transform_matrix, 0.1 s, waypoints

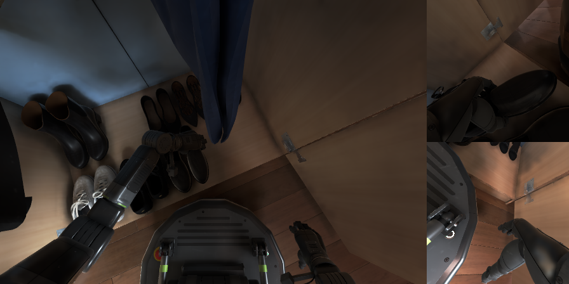R 114 -288 171, -34 -13 -93, 94 1 -34, 96, tips 15 -12 123, 21 104 125, 4 106 125, -13 106 122, -28 102 104. L 462 85 108, -2 7 -100, -32 94 7, 53, tips 15 -14 124, 21 -83 125, 4 -82 125, -13 -80 121, -27 -87 110. Base. Head 0 46. Camera 311 0 872, 23 0 -97, 0 -100 0
right matrix: -0.053 0.940 -0.337 0.114 0.992 0.010 -0.128 -0.288 -0.117 -0.341 -0.933 0.171; gripper: 0.096; thumb: 0.015 -0.012 0.123; index: 0.021 0.104 0.125; middle: 0.004 0.106 0.125; ring: -0.013 0.106 0.122; little: -0.028 0.102 0.104
left matrix: -0.947 -0.321 -0.024 0.462 -0.322 0.944 0.067 0.085 0.001 0.072 -0.997 0.108; gripper: 0.053; thumb: 0.015 -0.014 0.124; index: 0.021 -0.083 0.125; middle: 0.004 -0.082 0.125; ring: -0.013 -0.080 0.121; little: -0.027 -0.087 0.110
base: 0.000 0.000 0.000
head: -0.002 0.804

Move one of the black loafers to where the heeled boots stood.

right matrix: -0.052 0.941 -0.335 0.113 0.992 0.010 -0.128 -0.288 -0.117 -0.339 -0.934 0.171; thumb: 0.016 -0.012 0.123; index: 0.021 0.105 0.125; little: -0.028 0.104 0.102
left matrix: -0.947 -0.320 -0.025 0.462 -0.321 0.945 0.067 0.084 0.002 0.071 -0.997 0.108; gripper: 0.038; thumb: 0.016 -0.051 0.114; index: 0.021 -0.060 0.122; middle: 0.005 -0.070 0.123; ring: -0.013 -0.074 0.121; little: -0.027 -0.088 0.110
base: 0.008 -0.012 -0.048
head: -0.002 0.794
